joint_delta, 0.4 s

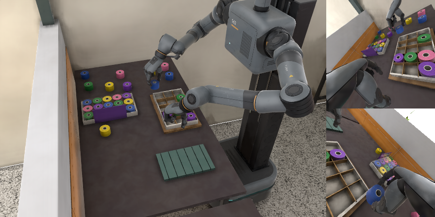R joints 0 51 -26 131 25 -69 33, 482 -207 93, 0 -2 -100, 96 27 -1, 28, tips 16 14 123, 26 72 125, 6 45 64, -13 42 57. L joints 51 78 -74 128 58 -36 22, 498 139 104, 0 1 -100, -64 77 1, 41, tips 17 -7 123, 27 -85 125, 6 -44 75, -13 -40 67. Torso joints 658. Base. Camera 865 1023 997, -25 -72 -65, -94 34 -1

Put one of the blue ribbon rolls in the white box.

R591445351525499487427485t502513498i499488497m500500501r500499500 L500500500500501501500499t500500500i500500500m500500500r500500500 B500500500
